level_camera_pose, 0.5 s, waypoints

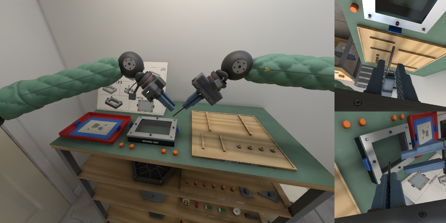R 75 224 424, -69 72 10, -71 -69 16, 3. L 16 229 425, 69 72 -11, 16 0 99, 20. Base. Camera 379, 0 51 86, 100 0 0
R519556356431572510429431516003 L504557356569572489516500599020 B500500500

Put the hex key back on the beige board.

R519556356430571510430430513000 L505557356569572489516500599020 B500500499
